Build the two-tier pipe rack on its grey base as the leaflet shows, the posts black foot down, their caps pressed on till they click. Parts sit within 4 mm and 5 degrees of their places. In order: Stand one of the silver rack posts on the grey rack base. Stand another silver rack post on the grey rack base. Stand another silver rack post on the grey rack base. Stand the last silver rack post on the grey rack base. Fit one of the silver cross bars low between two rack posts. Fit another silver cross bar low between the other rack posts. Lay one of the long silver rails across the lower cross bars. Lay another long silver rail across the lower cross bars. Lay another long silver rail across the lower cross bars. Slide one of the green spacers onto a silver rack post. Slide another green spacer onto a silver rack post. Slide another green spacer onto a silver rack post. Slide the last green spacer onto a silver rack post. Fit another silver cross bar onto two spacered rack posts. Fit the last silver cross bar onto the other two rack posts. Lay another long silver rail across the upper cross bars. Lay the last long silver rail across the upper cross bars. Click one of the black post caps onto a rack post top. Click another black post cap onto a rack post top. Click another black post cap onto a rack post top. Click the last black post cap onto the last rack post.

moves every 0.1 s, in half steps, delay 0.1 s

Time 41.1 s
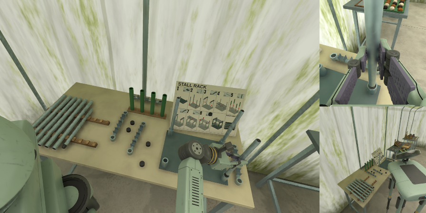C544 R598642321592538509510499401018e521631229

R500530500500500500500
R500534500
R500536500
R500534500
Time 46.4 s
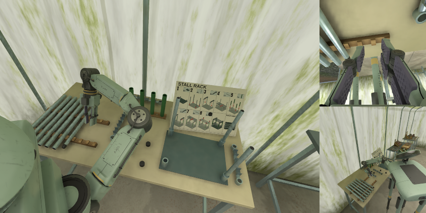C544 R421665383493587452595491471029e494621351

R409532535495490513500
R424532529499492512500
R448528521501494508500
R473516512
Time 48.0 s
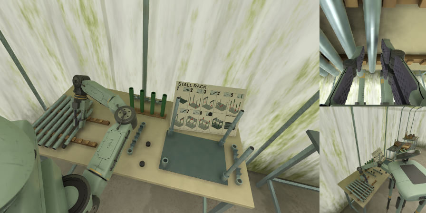C544 R402682390489585448598500479029e477634363

R500520500
hold
hold
hold
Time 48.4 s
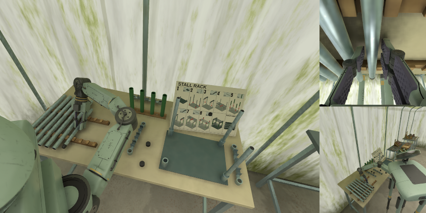C544 R402685390489585448598500479029e478636363

R497500500500500500489
R496500502500500500471
hold
hold
hold
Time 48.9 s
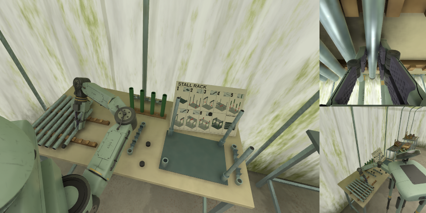C544 R401685390489585448598500479018e477636363

hold
hold
hold
hold
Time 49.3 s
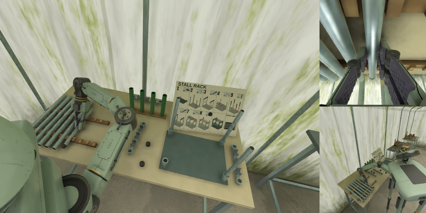C544 R401685390489585448598500479018e477636363

R498484499
R500466500
R504440498502498501500
R514424495504494501500
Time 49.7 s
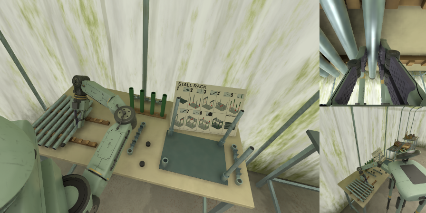C544 R401680390489585448598500479018e477634363

R537416488511484506500
R562420480514476511500
R578428475515472517500
R585434473514472521500
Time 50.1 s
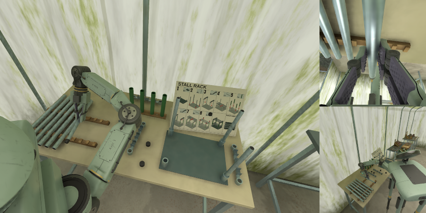C544 R411663387490589455599507492018e483626358

R587440469516472522500e587484441
R589446468516474525500e587482431
R588452465514474524500e582490427
R592454463516474525500e581492419
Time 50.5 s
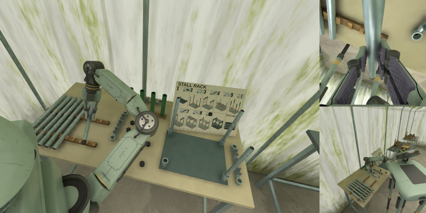C544 R429651380482591463596524514018e501621346

R594456462517476524500e577494411
R592460460517478524500e572506411
R593464459520478523500e567508405
R596466456521478524500e562500391
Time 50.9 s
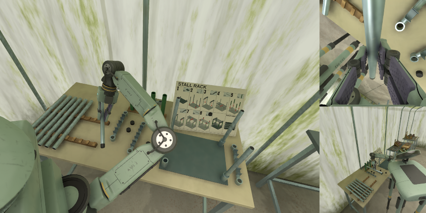C544 R449642372472592472586537534018e518621328

R593468456523480523500e552500388
R596470456524482521500e544504382
R597474454525484520500e537508379
R595476453527486521500e530516381
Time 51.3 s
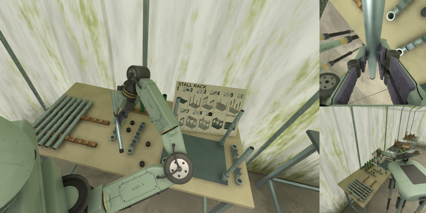C544 R470636362460590484574542553018e530622304

R595480453531490519500e519514378
R593484453532492517500e509512378
R590488453533494516500e500514383
R585490457532496515500e497528396
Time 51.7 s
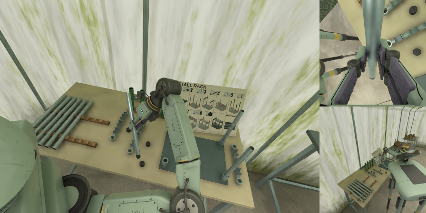C544 R490632352448585502564538567018e535625277

R582494460536502513500e499552413
R574498461536504513500e500566429
R566502465535506510500
R559504470534510509500
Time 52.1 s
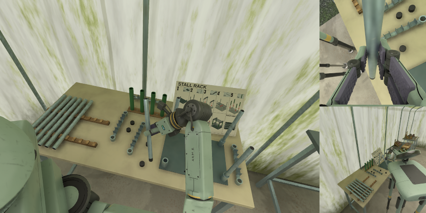C544 R507631343440576524561525575018e534635257

R553508475535514507500
R546510477535514507500
R540510481532516507500
R534510486529516505500
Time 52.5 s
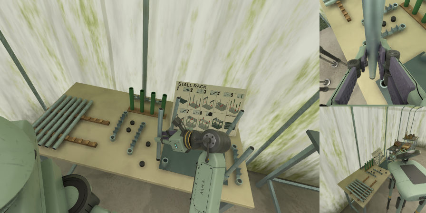C544 R518633338439563549568509573018e532652245

R523510490523514503500
R512508494516510502500
R505504497
hold
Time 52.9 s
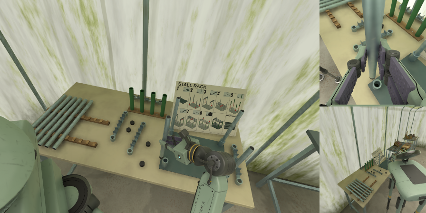C544 R522635336443553563574500567018e528664239

hold
hold
R510504500
R521510499
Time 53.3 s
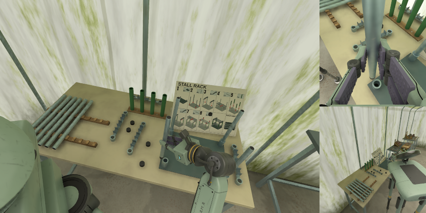C544 R522635336443553563574500567018e528664239

R525514497
R522516497
R517516498
R506518499
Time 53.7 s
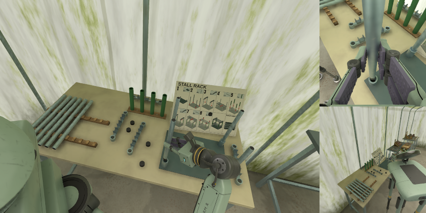C544 R527638336443553563574500567018e528666239

R500518500
R500516500
R500522500
R500528500
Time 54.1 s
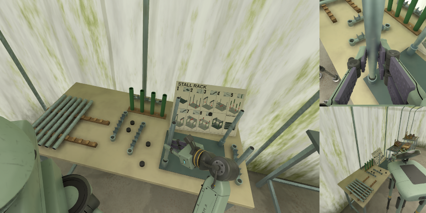C544 R528642336443553563574500567018e527668239

R500536500
R500538500
R500532500
R500524500
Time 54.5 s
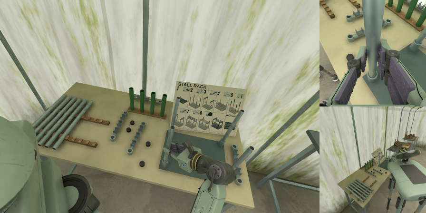C544 R528650336443553563574500567018e525674238

R499518502
R498514503
R498508503
R499506502
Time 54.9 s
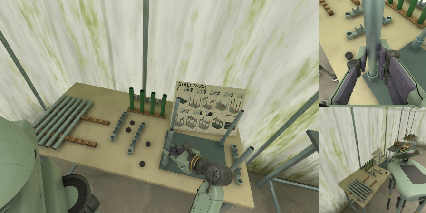C544 R527653336443553563574500567018e524677238

R499506502
hold
R499506502500500500517
hold
hold
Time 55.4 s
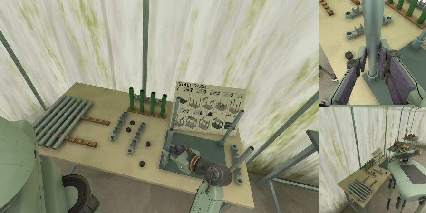C544 R527654336443553563574500567022e524677238

hold
hold
hold
R501498498
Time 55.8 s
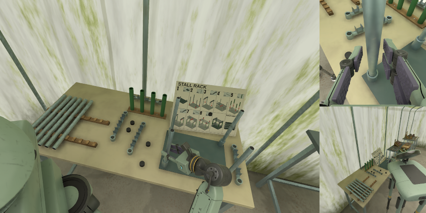C544 R527654336443553563574500567035e524678238

R509490492
R518480481
R529470467
R536464460500502500505
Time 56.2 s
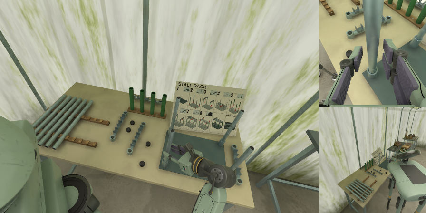C544 R530651333443553563574500567035e524676237

R537468468497514500500
R534480483495526503500e489476471
R533486493495532503500e486478469
R534490499495536503500
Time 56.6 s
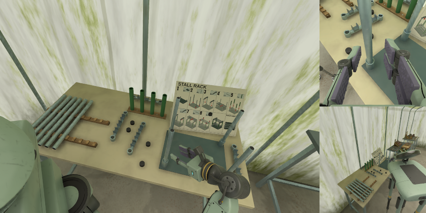C544 R538645327451554569582502557040e524670233

R534492502492536504500
R534492502492536504500
R535494504493536502500
R536496506493538502500
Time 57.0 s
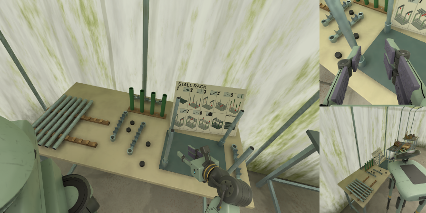C544 R545643328469557576594507533040e521666228

R538498507493538502500
R538498507493538502500
R538500510494536501500
R540502511494536501500
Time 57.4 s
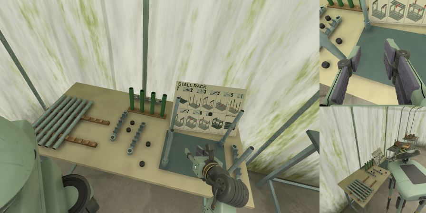C544 R553642329490560579599510505040e518661223

R539502512493536502500
R539502515493538502500
R540502516492538501500
R539504515493538499500
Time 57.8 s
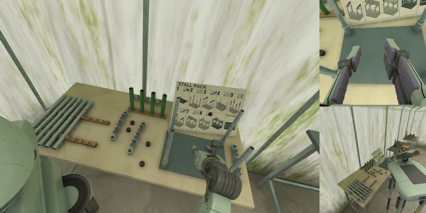C544 R562643332510565576597511478040e518655221

R538504517494536501500
R539506518494536501500
R541506519492538501500
R540508521492538501500
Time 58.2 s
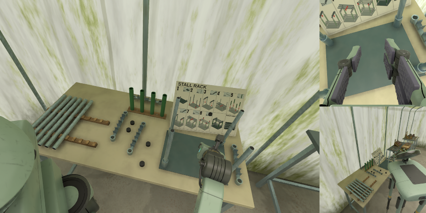C544 R570644336529569567587510452040e518645222

R540508521494536501500
R542508520494538501500
R541510519493538499500
R539512518493536499500
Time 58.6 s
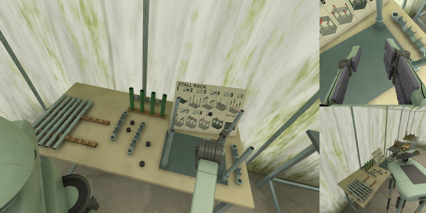C544 R579646341545572553571508430040e521634228

R542514518494536501500
R543514516494538501500
R545516515494538501500
R546516513494538501500
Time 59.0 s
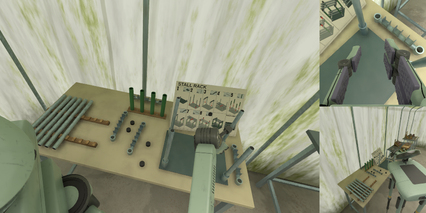C544 R588649344556575536549505413040e524625238

R548520510494538501500
R549524508496538499500
R550528504497538500500
R556532500497538500500
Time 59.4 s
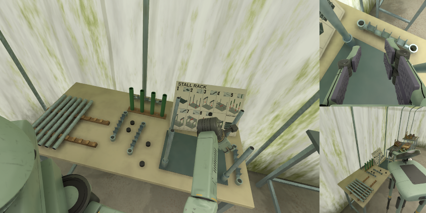C544 R599654346563576516523502403040e528620251

R558536497497536500500
R563542494497538500500
R567548489499538502500
R564550487500534500500
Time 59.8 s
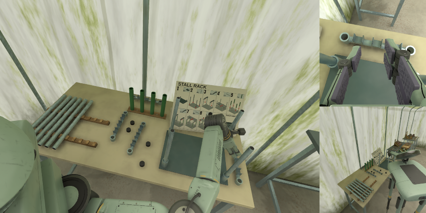C544 R612662346564577497495500400040e533622265

R553542488500526500500
R535528492500516500500
R517514495
hold
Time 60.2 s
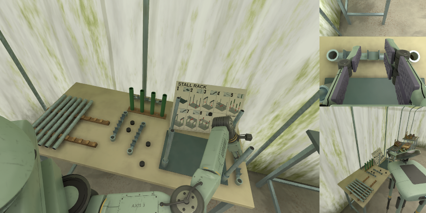C544 R622669343562577486478500402040e535627275

hold
R500512500
R501524498
R501532498500502500500
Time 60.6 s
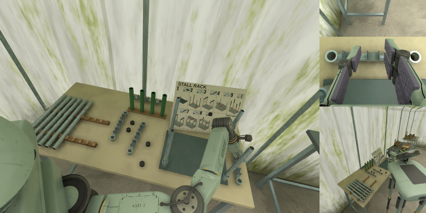C544 R622671343562577486478500402040e535628275

R500534500
R499536502
R500534500
R498528499
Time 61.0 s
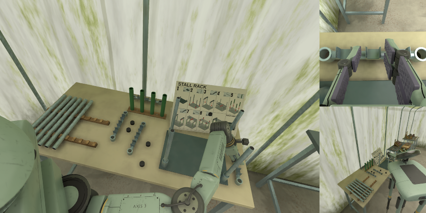C544 R622678343562577485477500403040e536631275

R498522499
R500514500
hold
hold
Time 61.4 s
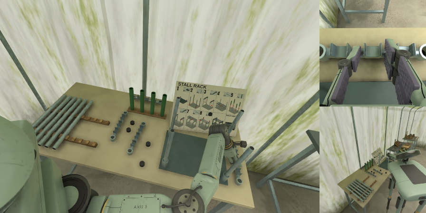C544 R622683343562577485477500403040e537633275

R500498500
hold
hold
R500500500498500499460
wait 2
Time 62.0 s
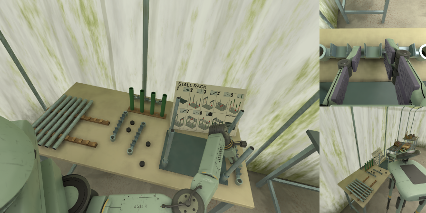C544 R622682343563576485477499403039e537633275

hold
hold
hold
hold
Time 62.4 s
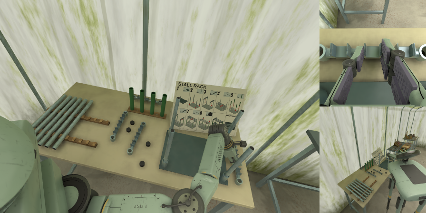C544 R622682343563576485477499403029e537633275

hold
hold
hold
R500486500
R500468500
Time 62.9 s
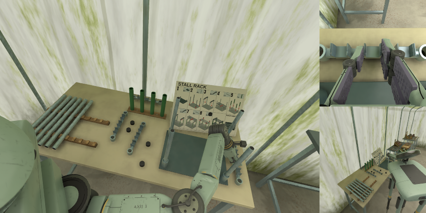C544 R622682343563576485477499403029e537633275

R501440498501500498500
R498422499501498498500
R500404497502498494500
R501396498502496491500
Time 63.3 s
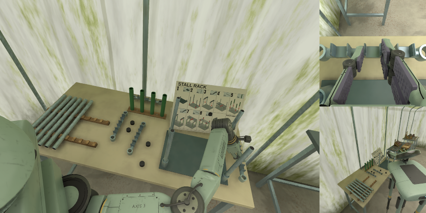C544 R622669343563576486478500402029e536628275

R498392499502496491500
R494390501499496492500
R492392504499498492500e490472510
R491392508e496488522
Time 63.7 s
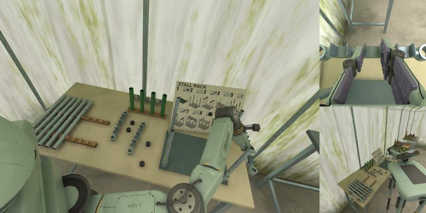C544 R621646343568572488481502402029e532618274

R491396505500500497500e495486529
R489394504e488468534
R483392505497502500500
R478394506496504502500
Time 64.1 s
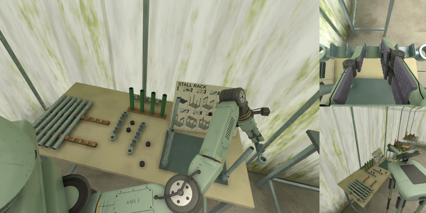C544 R619624344569571488481502402029e531614280

R465406506496504505500
R452420503499502507500
R453444501501502506500
R464472500499502504500
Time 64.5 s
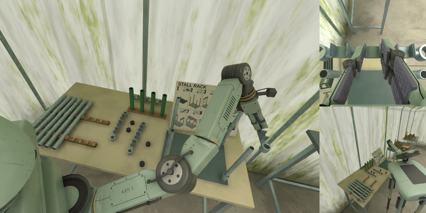C544 R611605345565574486479500402029e525604289

R480490502
hold
hold
hold
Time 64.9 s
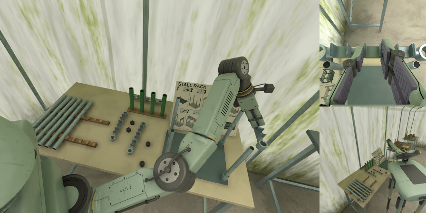C544 R607603345564575485478499402029e523601290

R492502501
R482504504
R478506506502500501500
R479510504
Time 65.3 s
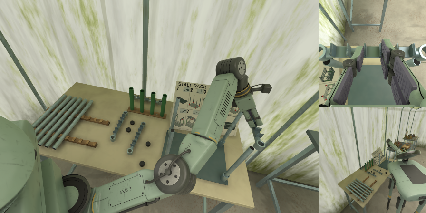C544 R605604346564575485478499402029e523601288

R486514502
R494514501
R499512502
R500510500
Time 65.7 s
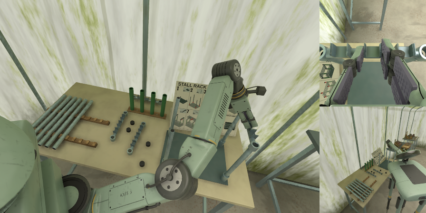C544 R602607346563576485478499402029e524602285

R500508500
R500506500
hold
hold
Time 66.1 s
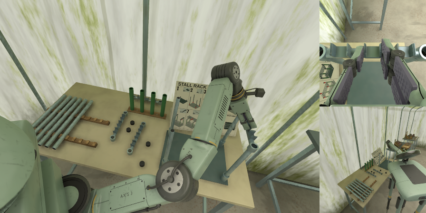C544 R603609346563576485478499402029e525603285

hold
R500514500
R500530500
R500550500
R498562499500498500500
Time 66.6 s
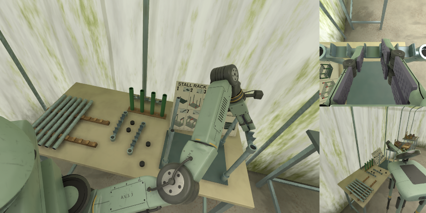C544 R603612346564576485478499402029e526605283

R499572502
R500572500
R500574500
R498572499
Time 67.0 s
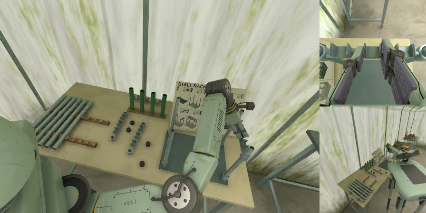C544 R603627346564576486479499402029e529611277

R498570499
R500570500e515540484
R499572502
R499572502
